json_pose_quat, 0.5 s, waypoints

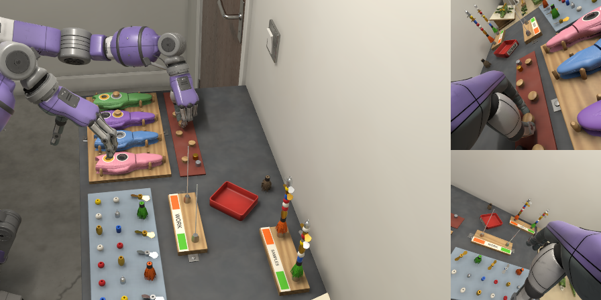R 521 -255 302, 0 0 -100, 100 0 0, 96, tips 15 -12 123, 21 106 124, 4 106 125, -13 107 122. L 666 201 25, 0 0 -100, -50 86 0, 5, tips 15 -33 124, 15 -63 125, 6 -44 71, -10 -40 62. Base. Camera 828 -1165 1088, -2 76 -65, 100 7 6
{"right": {"position": [0.521, -0.255, 0.302], "rotation": [0.000, 0.707, 0.707, 0.000], "gripper": 0.096, "thumb": [0.015, -0.012, 0.123], "index": [0.021, 0.106, 0.124], "middle": [0.004, 0.106, 0.125], "ring": [-0.013, 0.107, 0.122]}, "left": {"position": [0.666, 0.201, 0.025], "rotation": [0.001, -0.260, 0.966, 0.001], "gripper": 0.005, "thumb": [0.015, -0.033, 0.124], "index": [0.015, -0.063, 0.125], "middle": [0.006, -0.044, 0.071], "ring": [-0.010, -0.040, 0.062]}, "base": [0.000, 0.000, 0.000]}

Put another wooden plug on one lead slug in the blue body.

{"left": {"position": [0.609, 0.161, 0.087], "gripper": 0.000, "thumb": [0.016, -0.044, 0.121], "index": [0.016, -0.052, 0.122], "middle": [0.006, -0.044, 0.066], "ring": [-0.010, -0.041, 0.057]}}
